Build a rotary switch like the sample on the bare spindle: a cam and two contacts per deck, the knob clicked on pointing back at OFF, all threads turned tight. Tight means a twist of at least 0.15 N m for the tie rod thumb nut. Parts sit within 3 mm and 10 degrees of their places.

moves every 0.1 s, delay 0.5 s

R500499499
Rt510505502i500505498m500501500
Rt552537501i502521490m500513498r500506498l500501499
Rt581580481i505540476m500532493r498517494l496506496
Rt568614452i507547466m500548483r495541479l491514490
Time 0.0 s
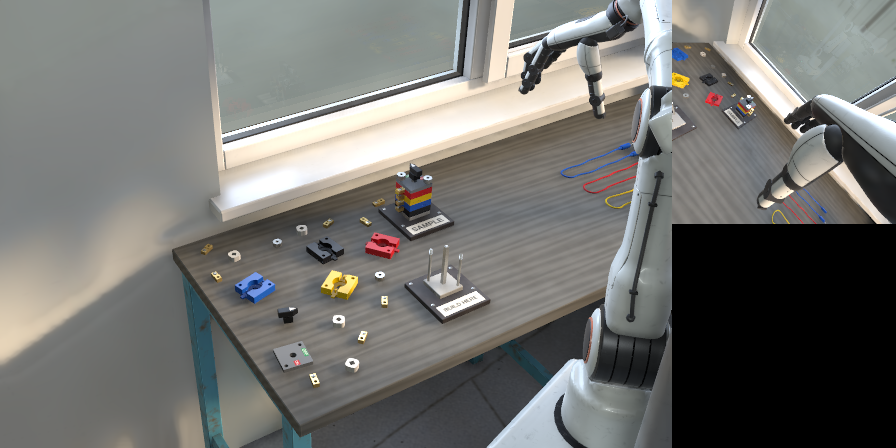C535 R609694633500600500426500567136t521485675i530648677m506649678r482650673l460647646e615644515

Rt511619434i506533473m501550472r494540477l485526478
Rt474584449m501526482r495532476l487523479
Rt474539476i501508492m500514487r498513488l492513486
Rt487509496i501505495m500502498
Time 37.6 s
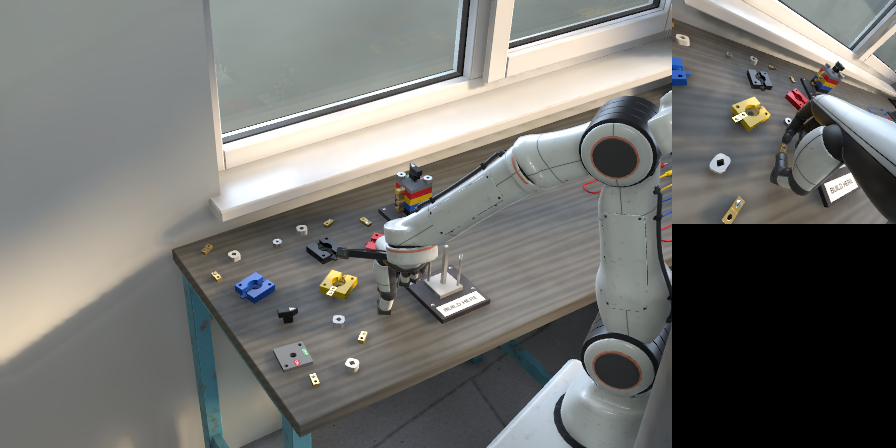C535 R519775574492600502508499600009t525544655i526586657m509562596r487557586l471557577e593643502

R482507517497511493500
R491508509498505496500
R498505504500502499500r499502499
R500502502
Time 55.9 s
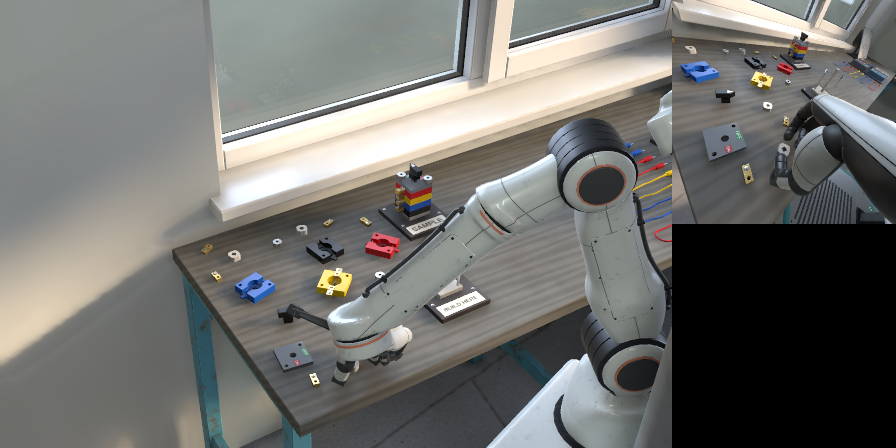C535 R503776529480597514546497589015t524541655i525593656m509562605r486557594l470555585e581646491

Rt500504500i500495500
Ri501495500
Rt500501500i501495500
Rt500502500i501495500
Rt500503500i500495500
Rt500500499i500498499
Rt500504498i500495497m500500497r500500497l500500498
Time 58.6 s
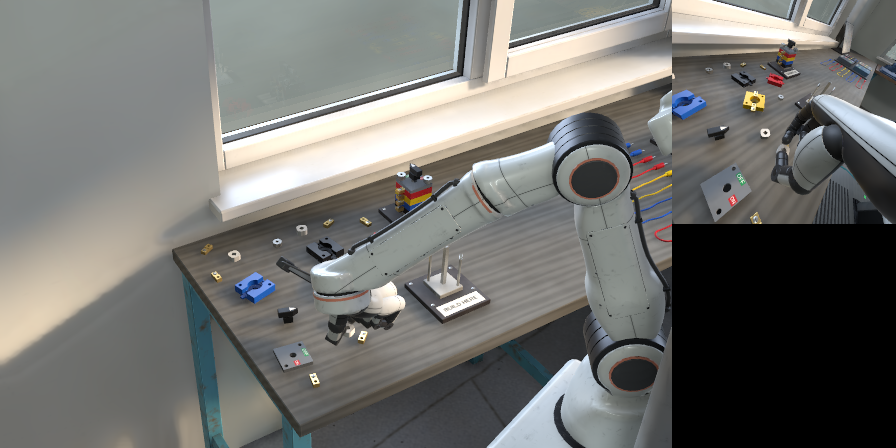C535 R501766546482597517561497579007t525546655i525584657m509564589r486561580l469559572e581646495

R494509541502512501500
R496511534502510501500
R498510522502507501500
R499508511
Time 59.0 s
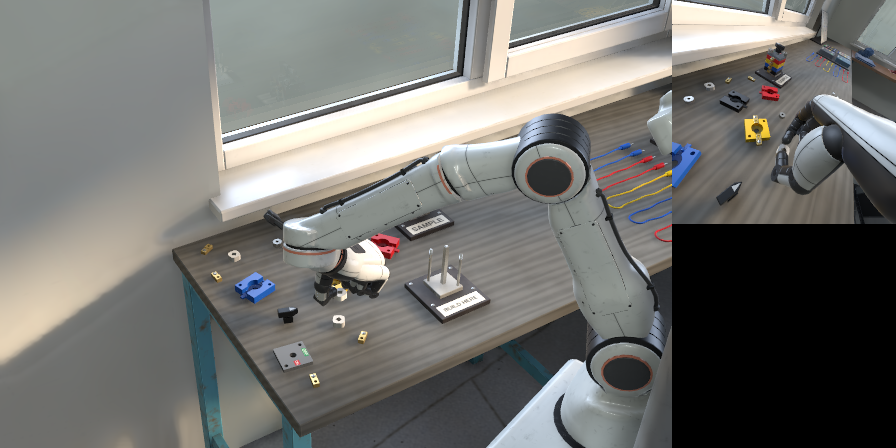C535 R498764568486597521578497563007t525546655i525584657m509564589r486561579l469559572e571651503

R500505504501501501500
R501502501
R501501500
hold
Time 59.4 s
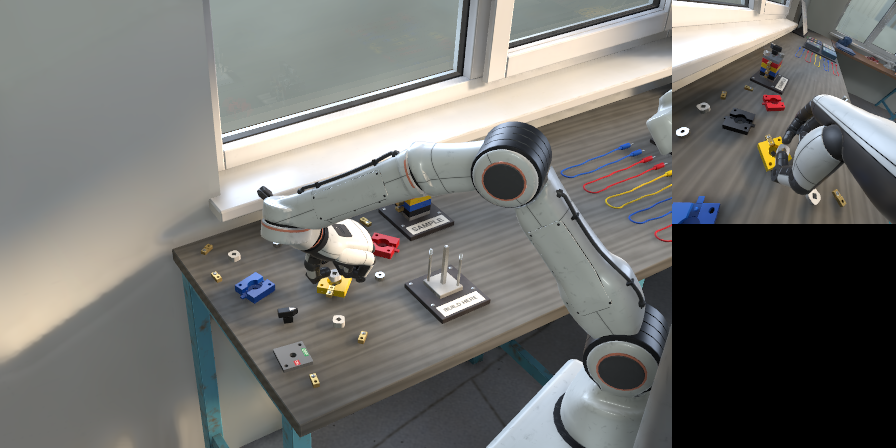C535 R495768585490597524588497548007t525546655i525584657m509564589r486561579l469559572e560660513

hold
hold
hold
hold
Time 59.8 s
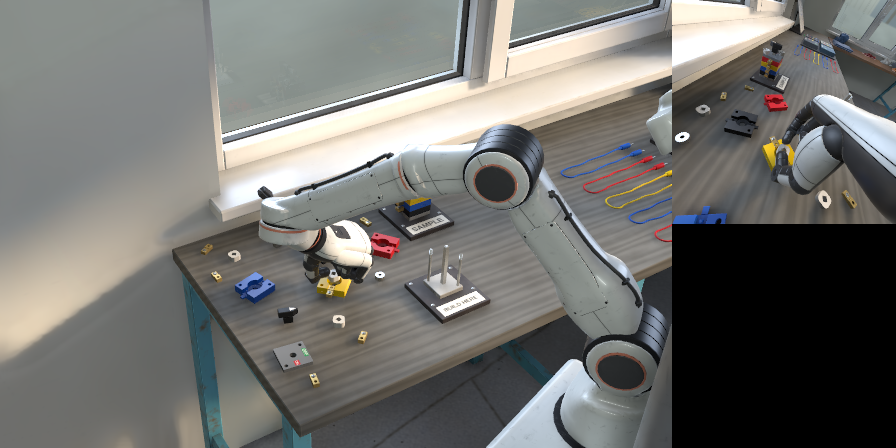C535 R495770587490596525589497546007t525546655i525584657m509564589r486561579l469559572e557662515

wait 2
R501500500499499500500
R502502501498499500500
R502504501498500500500
R502504501
R501504500
R501503500
R501503500
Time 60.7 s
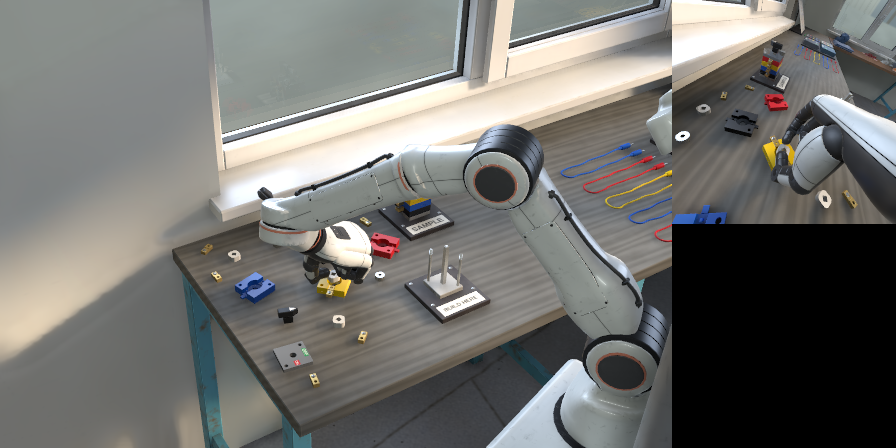C535 R495771587490596525588497547007t525546655i525584657m509564589r486561579l469559572e557662515

R501502501
hold
R501500500
hold
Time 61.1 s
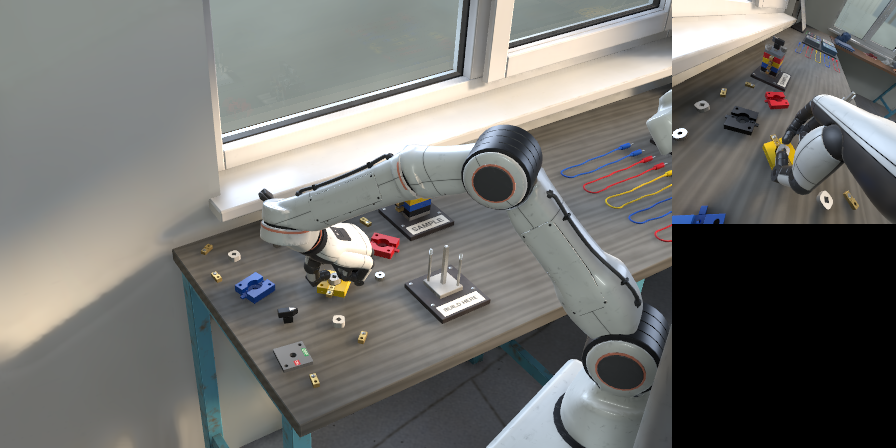C535 R495773587490597523588498547007t525546655i525584657m509564589r486561579l469559572e557662516

hold
hold
Rt500505498i501495498
Rt499500500i500499500
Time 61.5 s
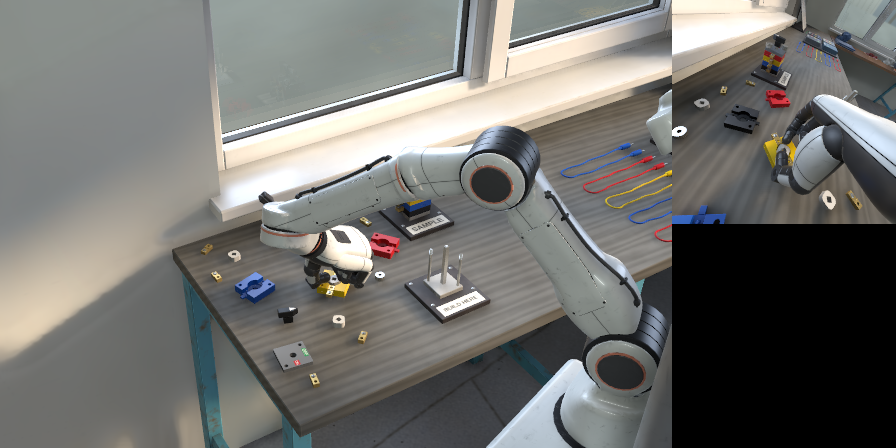C535 R495774587490597523588498547007t525546655i525584657m509564589r486561579l469559572e556663516

Rt500499500i500501500
Rt501498500i500502500
Rt501497500i500503500
Rt500496500i499506500m500498507r500499502l500500503
Rt499498499m500499508r500497509l500499505
Rm500500508r500498506l502495506
Ri500501499m500500508r500496506l501497507
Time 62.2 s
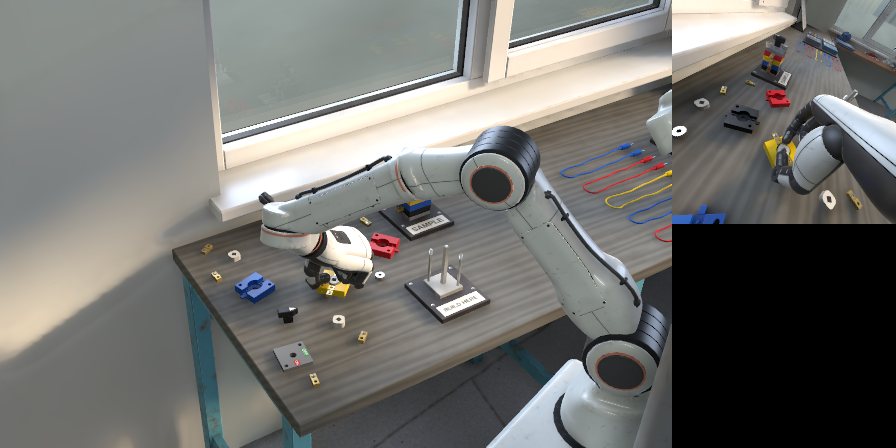C535 R495774587490597523588498547007t524546655i525584657m509564589r486561579l469559572e556663516

Rm500500503r500498505l500500504
Rm500500503r500498504l500501504
Rt500501500m500500503r500500503
Rm500499505r500501502
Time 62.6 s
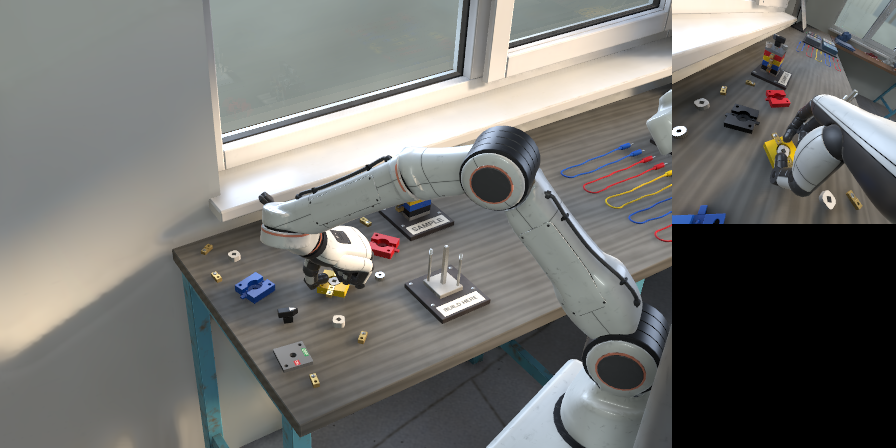C535 R495774587490597523588498547013t525542655i525590657m509563595r486559583l469559575e556663516

Rm500500503r500501502l501499501
Rm500500502l501499501
R502496498499499500500t499494500i499505500
R503490495499497500500
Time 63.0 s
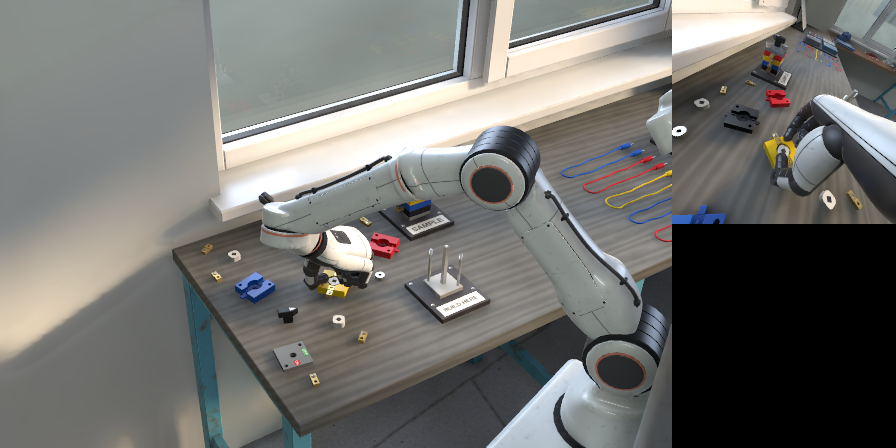C535 R495774587490597523588498547014t524542654i525591656m509563601r486556591l469556582e556663516

R506484486500492500500t500495500
R512480474500486500500
R517481463500480501500
R519487456499475501500
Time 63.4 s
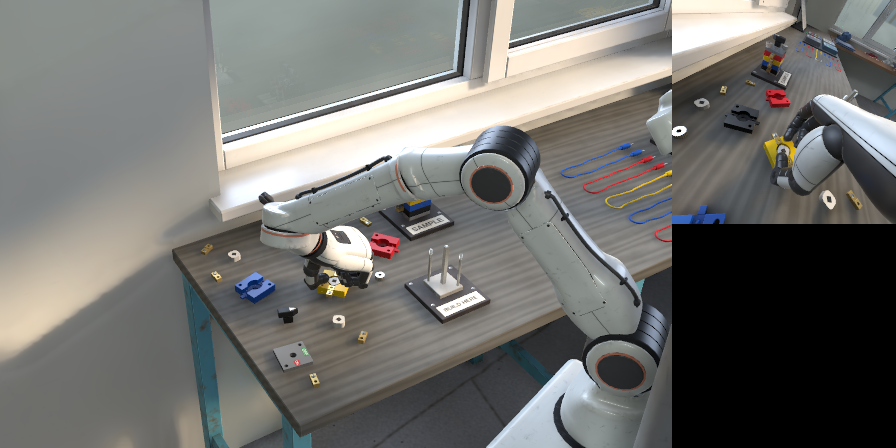C535 R495774587490597523588498547012t524543654i525591656m509562605r486557593l470555584e556663516

R520496454499474500500
R520502455499475499500
R518506460499478500500
R514511467499482500500
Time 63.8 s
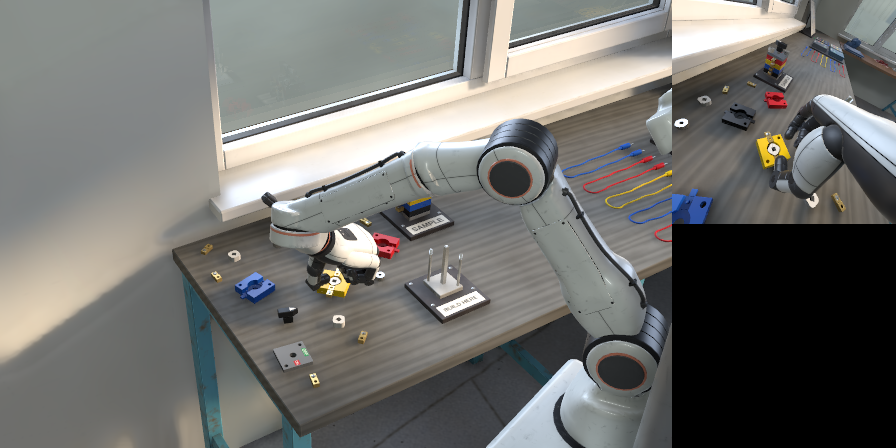C535 R497769581487597521582498557021t524537654i524596656m509562606r486557593l470555584e564656511

R511512475499486500500
R508510481499490499500
R505506489499494500500
R503503495499497500500
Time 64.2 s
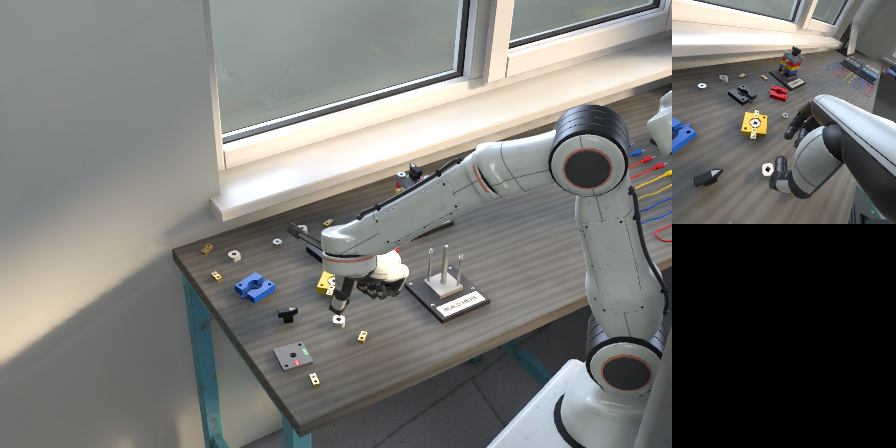C535 R505766561480597515554499584021t524537654i524596656m509562606r486557593l470555584e584645499

hold
R501499500
hold
hold
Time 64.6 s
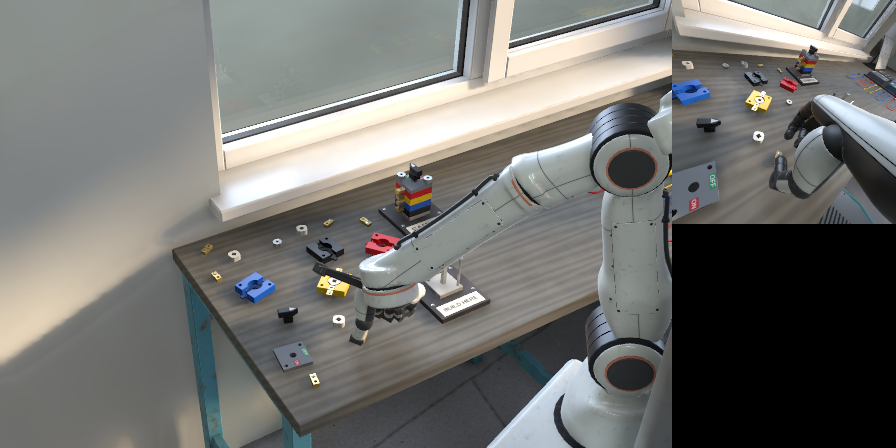C535 R510771549477597510534498594021t524537654i524596656m509562606r486557593l470555584e594643495

hold
hold
hold
R499503501
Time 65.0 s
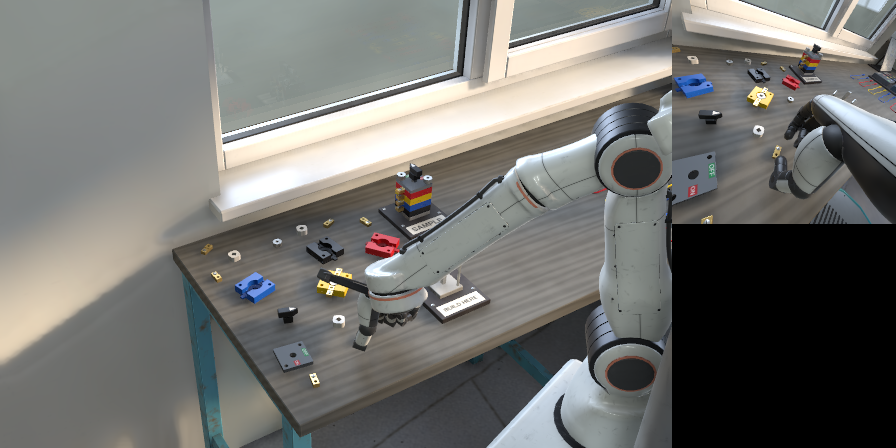C535 R510772547477597509532499595021t524537654i524596656m509562606r486557593l470555584e595643495

R497506501
R496509501
R496510501
R498508501
R500505501
hold
R501500500
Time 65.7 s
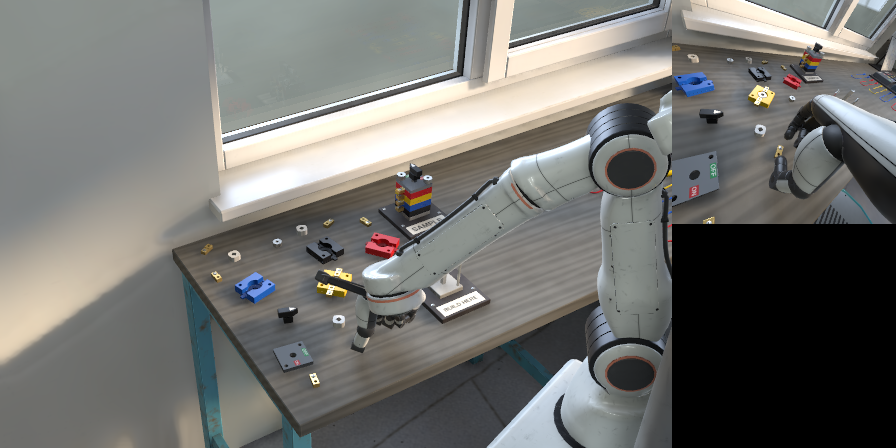C535 R509774547477597508532499595021t524537654i524596656m509562606r486557593l470555584e593643496

hold
hold
hold
hold
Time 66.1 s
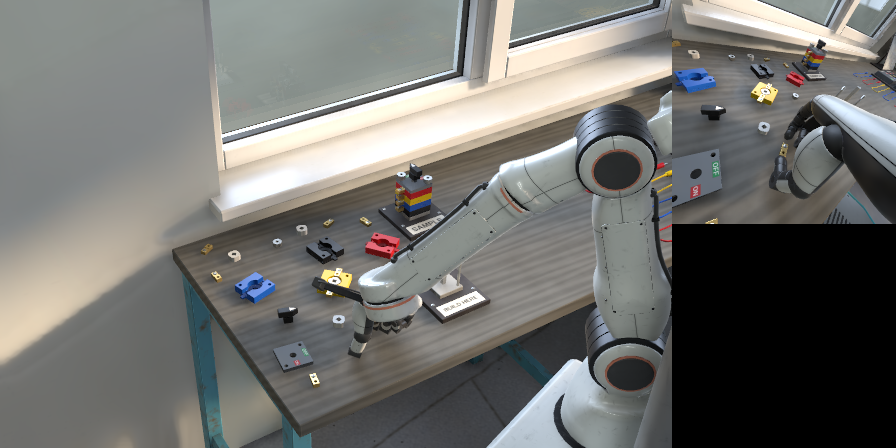C535 R508777548477597508532499595021t524537654i524596656m509562606r486557593l470555584e589644496

hold
Rt501508500i501495500
hold
Rt500506500i500495500
Rt499501500i500495500
Rt500499500i501495500
Rt500501500i501495500
Rt500503500i500495500
Rt500504500i500495500
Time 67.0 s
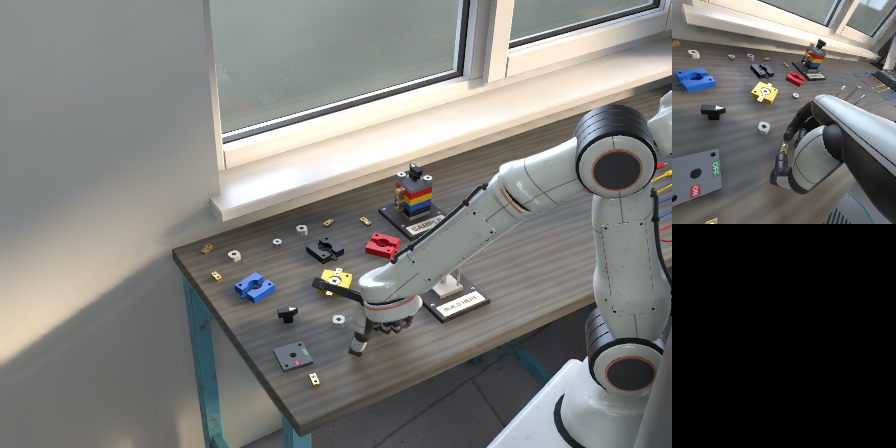C535 R508777548477597509532499595012t525544654i525592657m509562606r486557593l470555584e589644496

Rt500502499i500497498m500500499
Rt501505497i501494496m500500496r500501497l500501497
Rt501509496i502491495m500499495r500500496l501500496
Rm500500495r500500496l501501496
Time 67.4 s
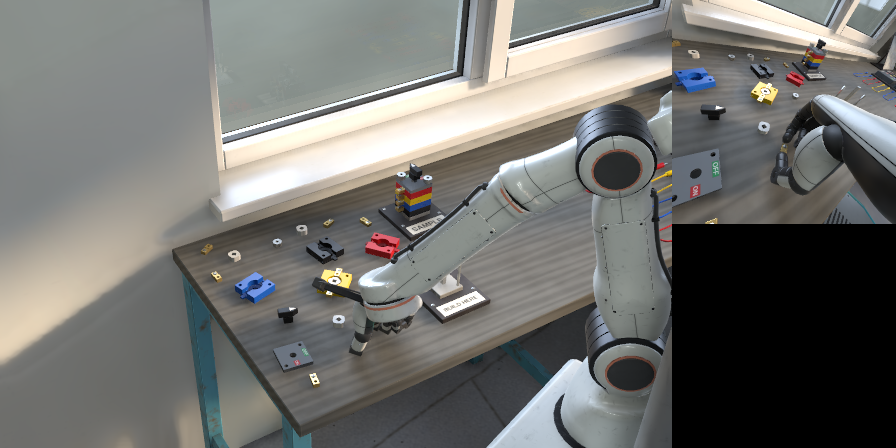C535 R508777548477597509532499595009t524544655i525587657m509562605r486557593l470555584e589644496

Rt501511496i502490496m500500495r500500496l501501496
Rm500500496r500500496
Rm500500496r500501496l500501497
Rm500500496r500501496l500501497
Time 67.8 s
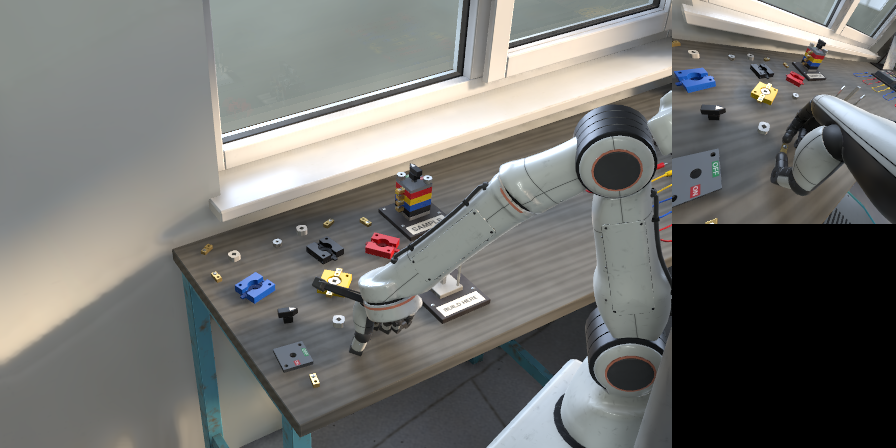C535 R508777548477597509532499595009t524544655i525586657m509562603r486557592l470556583e589644496

Rm500500496r499501496l500501497
Rm500500496r499501496l500501497
hold
R501497501500499500500m500501497r500502498l500501498
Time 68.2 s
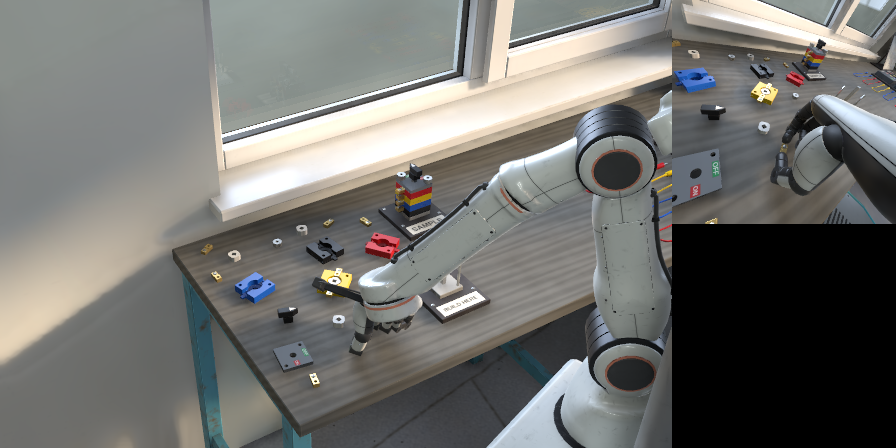C535 R508777548477597508532499595009t524544655i526586657m509562597r486557586l470557578e589644496

R501493504500498500500
R501487512499493499500m500502499r500502499
R502480525499486497500
R503478538500479496500
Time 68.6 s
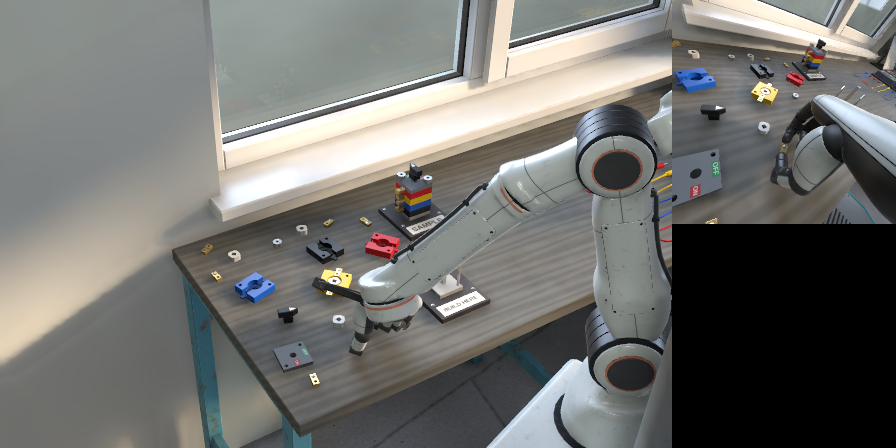C535 R508777548477597508532499595009t524544655i526586657m509562591r486558581l469558574e589644496

R503482548500473495500
R503489548500473495500
R503493544501476496500
R503495540503478497500
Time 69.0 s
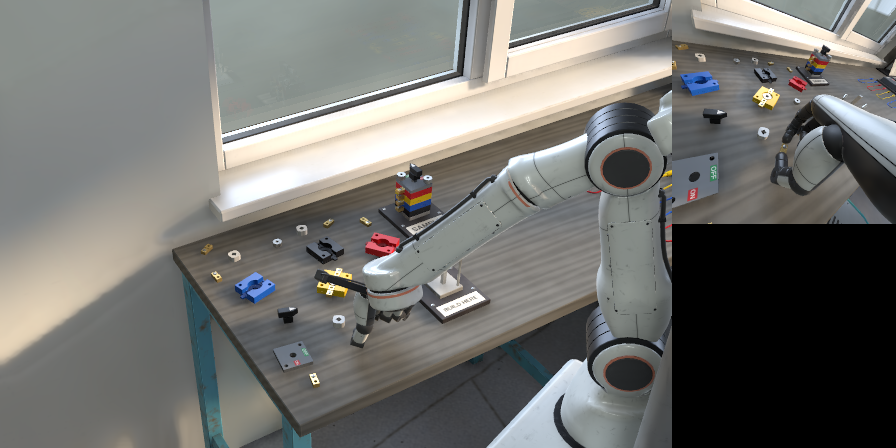C535 R508773551478597506524500597010t524544655i526586657m509564589r486560580l469559573e592643496

R503496532503482498500
R502496524502487499500
R502497519502490499500
R502497518502490499500
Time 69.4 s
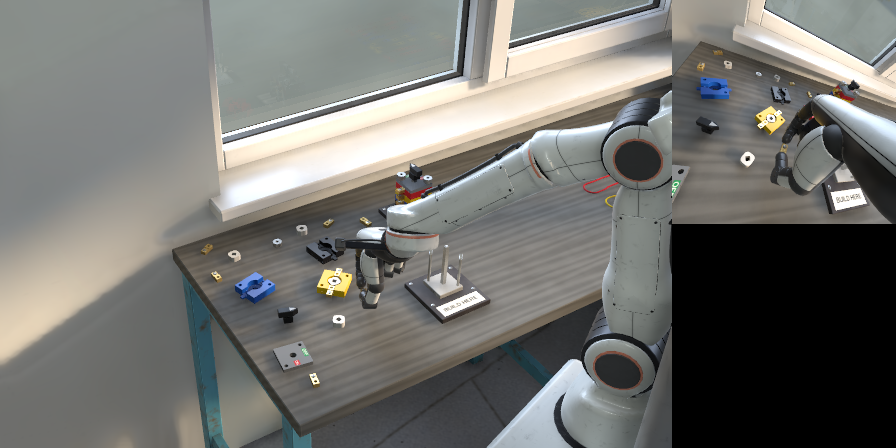C535 R510767570485599497485501599010t524544655i526586657m509564589r486560580l469559572e600642498

R502497518502490499500
R501497519502490499500
R502497518501490499500
R502497517502490499500
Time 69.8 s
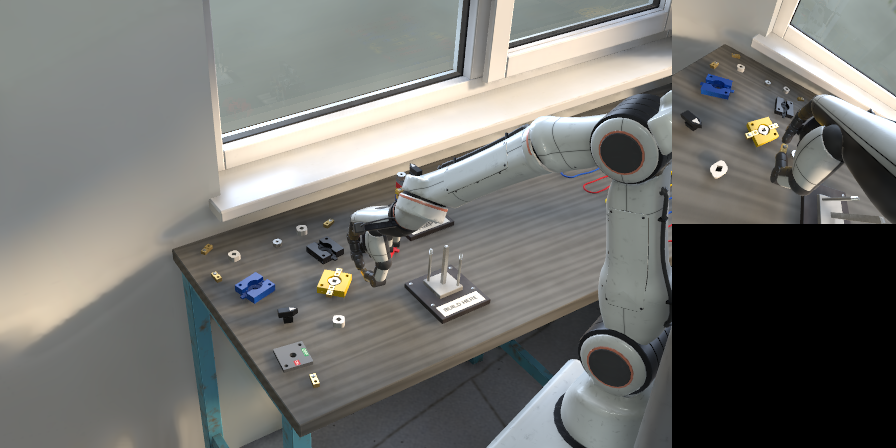C535 R511766583490599496461500592010t524544655i526586657m509564589r486560580l469559572e598643502

R502498517502490499500
R502498517502491499500
R502498517502490499500
R501498516501490499500
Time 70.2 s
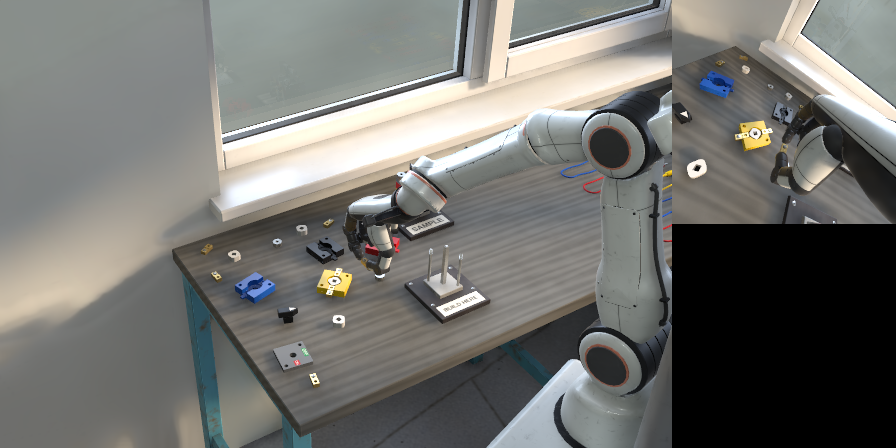C535 R511766591493600497447499585010t524544655i526586657m509564589r486560580l469559572e596643506

R501498518501489499500
R502501522502487499500
R502502525503485499500
R502503526503485499500
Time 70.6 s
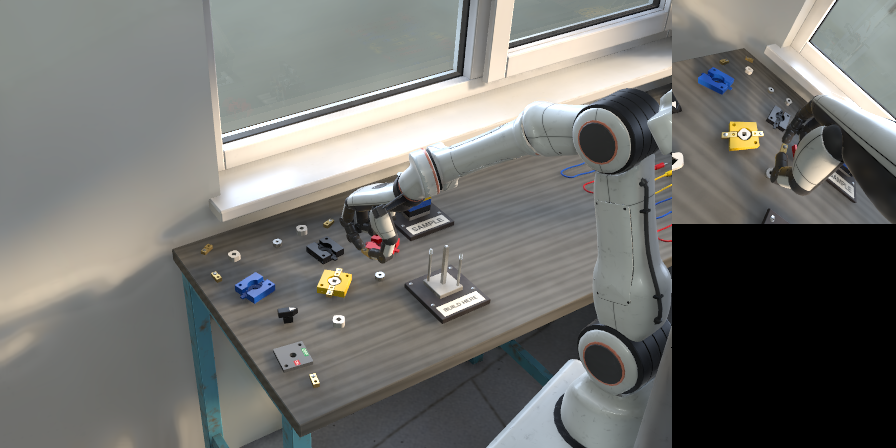C535 R512765599496600499435498576010t524544655i526586657m509564589r486560580l469559572e595645511

R502506527503484499500
R502511528503483499500
R502512522503487500500
R502510511502494500500
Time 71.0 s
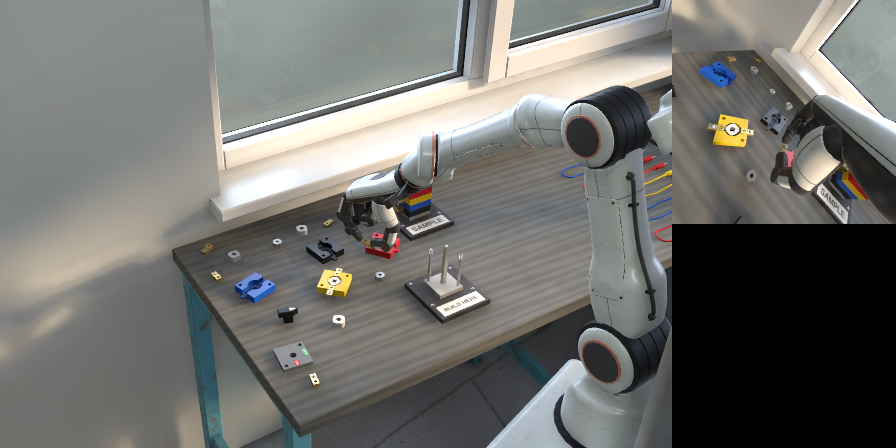C535 R513765607499600500422499563010t524544655i526586657m509564589r486560580l469559572e592647517

R502505503501498500500
R501502500
hold
hold
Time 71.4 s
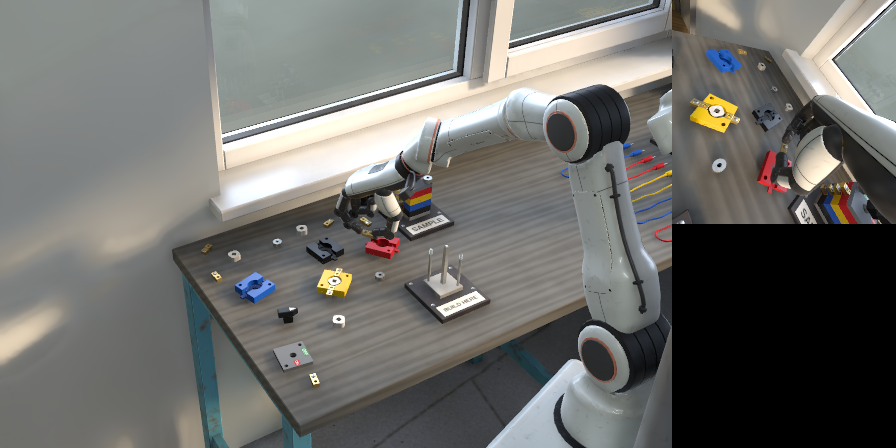C535 R513769620501600504409499542010t524544655i526586657m509564589r486560580l469559572e589652529

hold
hold
hold
hold
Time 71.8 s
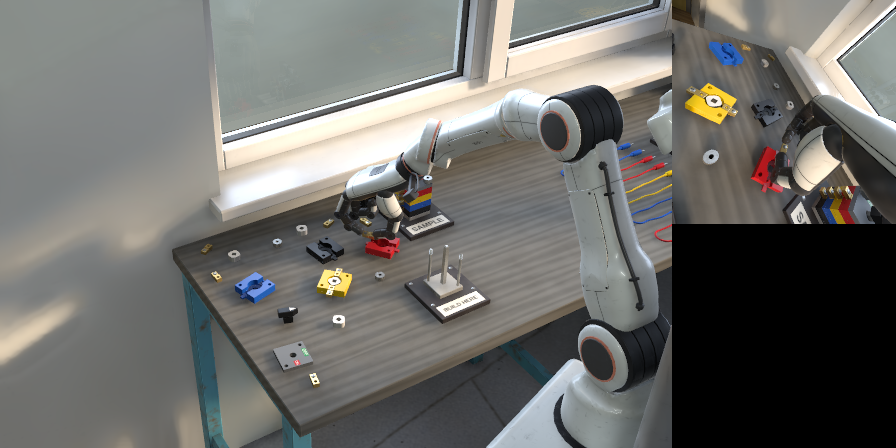C535 R513771621500600505408498539010t524544655i526586657m509564589r486560580l469559572e588654533

R500499499
hold
hold
R501499499
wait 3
R501500499
R502502500500498500500
R503503500
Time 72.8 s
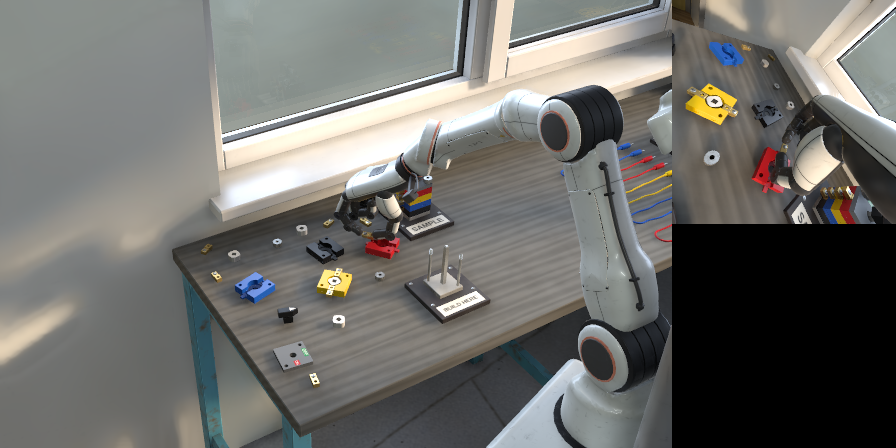C535 R513771621500600505408498539010t524544655i526586657m509564589r486560580l469559572e588654532

R502503500
R500501498
hold
R500500498499500500500
R501499499497499501500
R501499500494499503500
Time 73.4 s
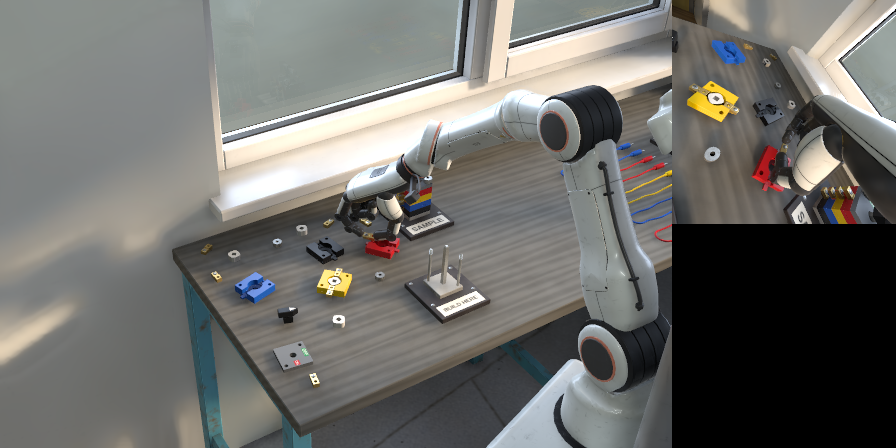C535 R514773621501600505407499538010t524544655i526586657m509564589r486560580l469559572e588654533

R501499501491499504500
R501500501489499504500
R501500501489499504500
R501500501489499504500
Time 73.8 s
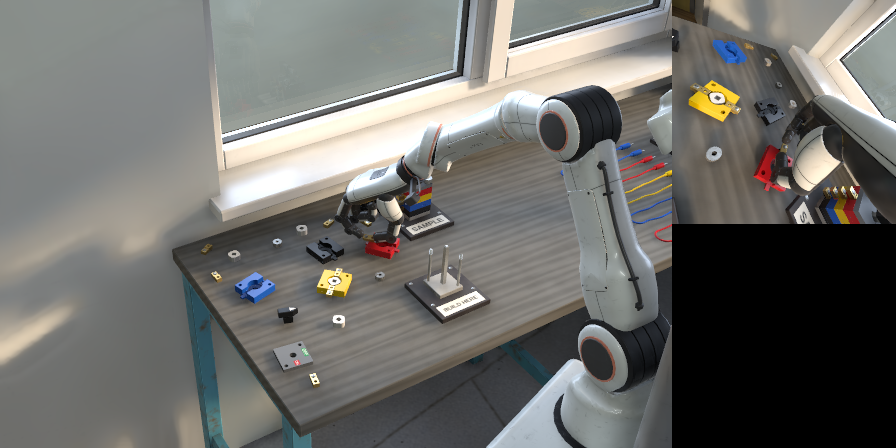C535 R514773621500600505407499538010t524544655i526586657m509564589r486560580l469559572e587654533

R501501502490499504500
R501502501492500503500
R501503500495501502500
R501502500
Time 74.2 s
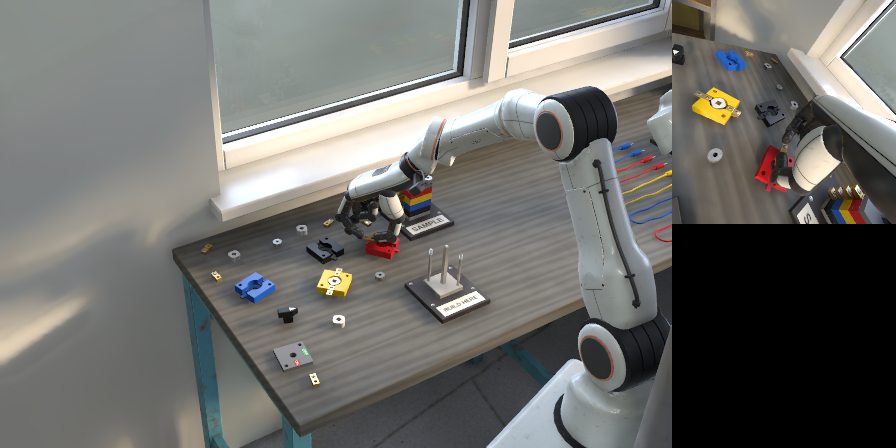C535 R514773621496600493407499536010t524544655i526586657m509564589r486560580l469559572e587657538

hold
hold
hold
Rt500506498i500495498
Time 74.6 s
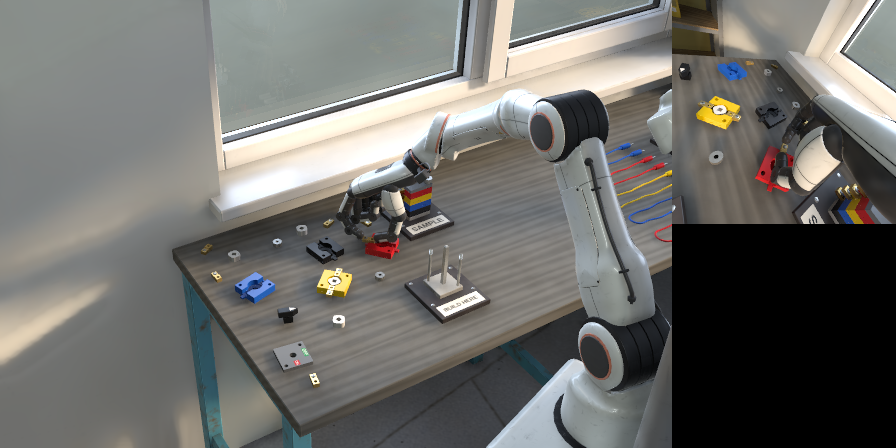C535 R514774620491597478406499535010t524544655i526586657m509564589r486560580l469559572e587662545

Rt501500500i500499500
Rt500499500i500501500
Rt500498500i500502500
Rt500497500i500503500
Rt499496500i499506500m500498506r500497504l500500503
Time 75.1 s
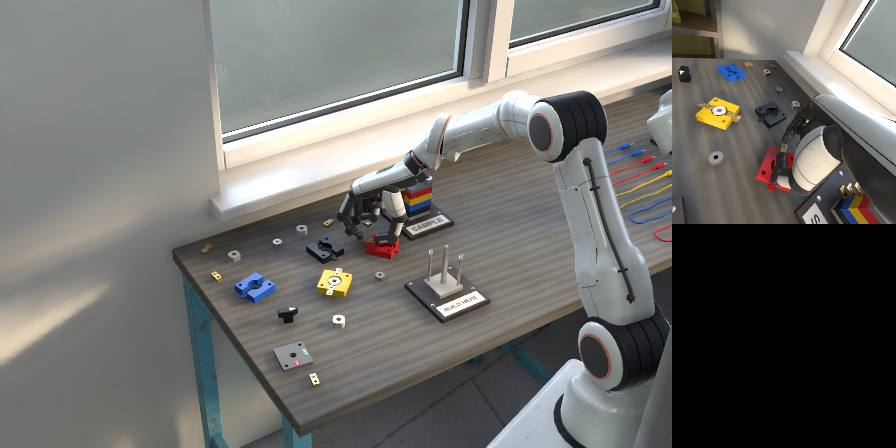C535 R514775621490597477407499536010t524544655i526586657m509564589r486560580l469559572e587663546

Rt500498499m500497510r500498509l500499505
Ri500503499m500498511r500500507l502495506
Rt500501500m500500509r500499504l501497507
Ri500500499r500500503l500500504
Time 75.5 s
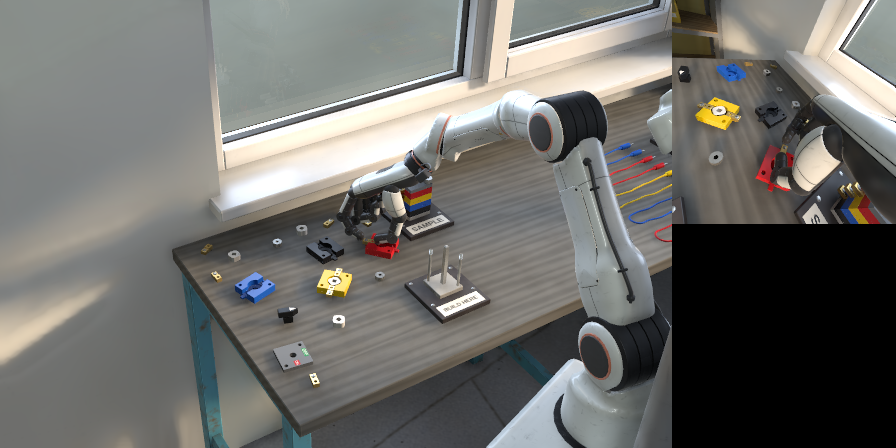C535 R514775621490597477407499536011t525543655i525587657m509564589r486560580l469559572e587663546

Rm500501503r500500503l500501504
Rr500500503
Rr500500503
Rm500500501l501499501
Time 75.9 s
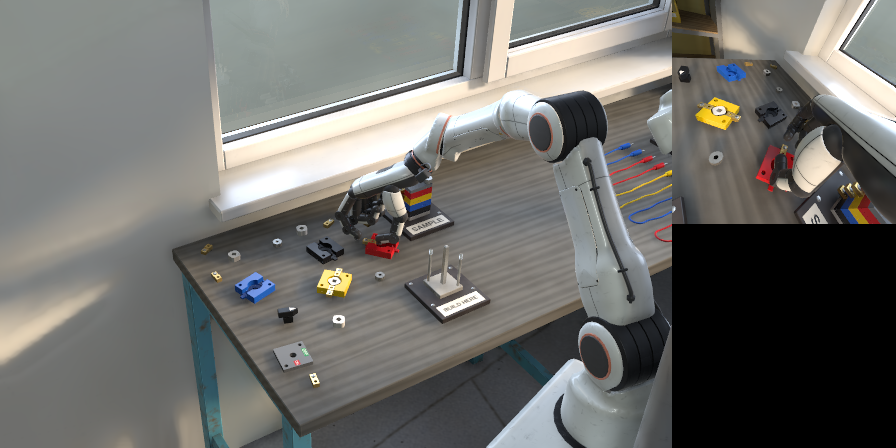C535 R514775621490597477407499536016t524540654i524593657m509561599r486558587l469557578e587663546

Rr500499502
R500496501t499496499i499504500
R500490503501502500500
R500482511504506500500t500497500
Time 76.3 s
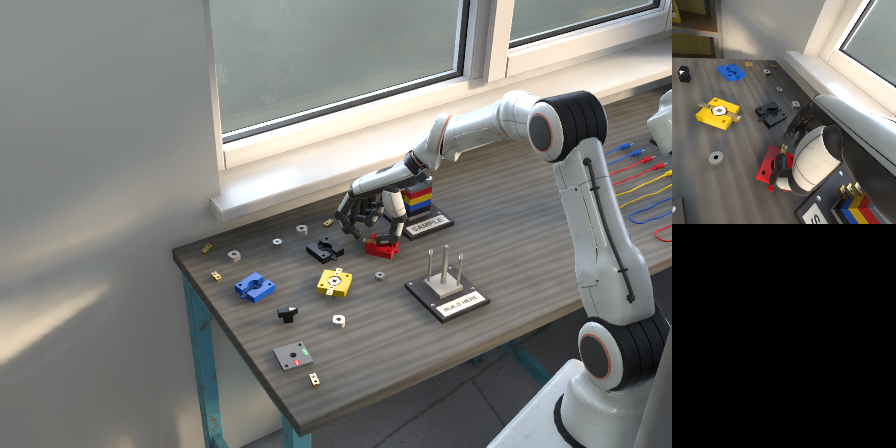C535 R514775621490597477407499536015t524541655i525593656m509562605r486558591l470556583e587663546

R500475522507510499500
R500475531509514498500
R499481535510516497500
R499495530509514497500
R499510522507511498500
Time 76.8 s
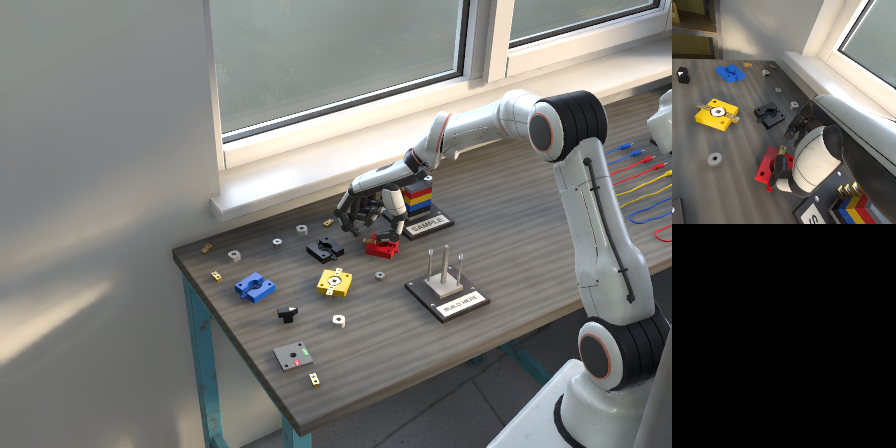C535 R514773621490597477407499537020t524538654i524596656m509562605r486557594l470555584e587662545

R500519513505507499500
R500519507504503499500
R500513503
R500507500502501500500
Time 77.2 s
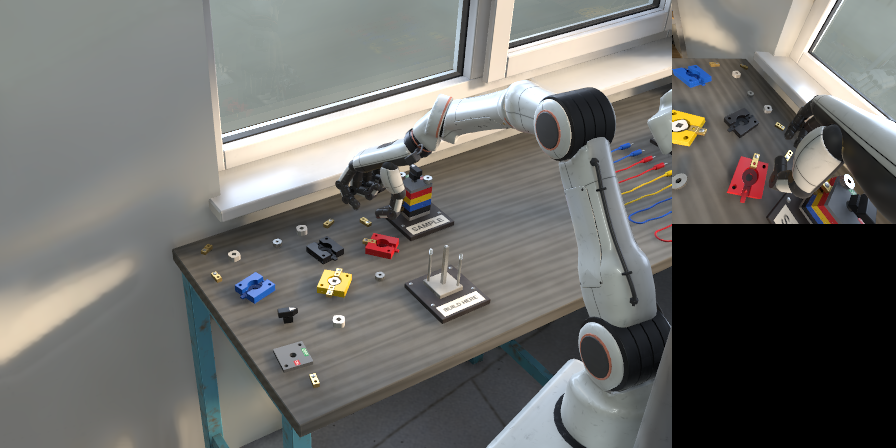C535 R513764634489599490416496554021t524537655i524597656m509562605r486557594l470555584e588659541

R501501500501501500500
hold
hold
R500500499
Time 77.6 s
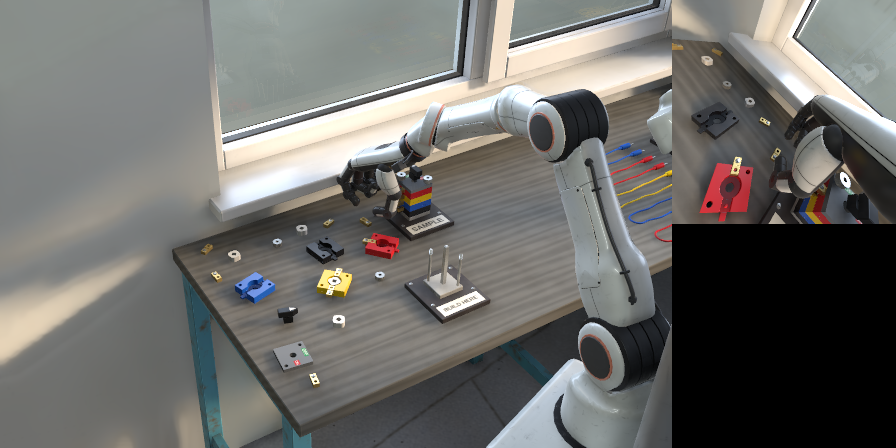C535 R513770642491600498422494562021t524537655i524597656m509562605r486557594l470555584e586661543

hold
hold
hold
hold
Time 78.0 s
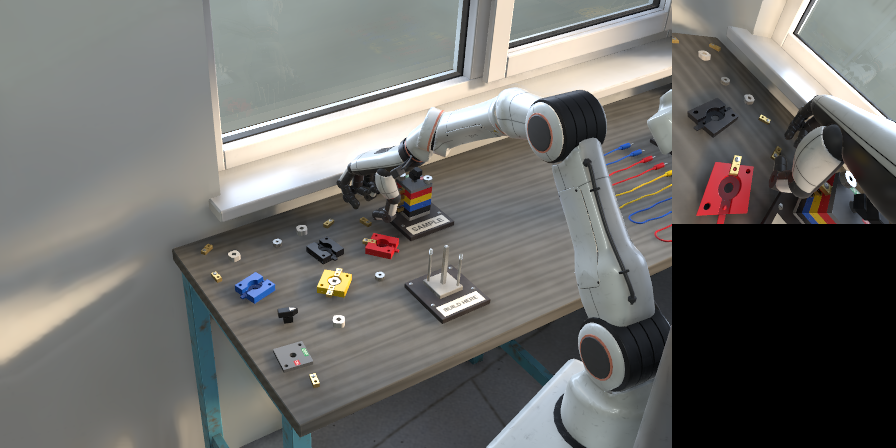C535 R513772642491600499423493563021t524537655i524597656m509562605r486557594l470555584e586661544

hold
R500502499500501500500
R500505498500502500500
R499509497500502500500
R499510497500502500500
R500509498501502500500
R500505499
hold
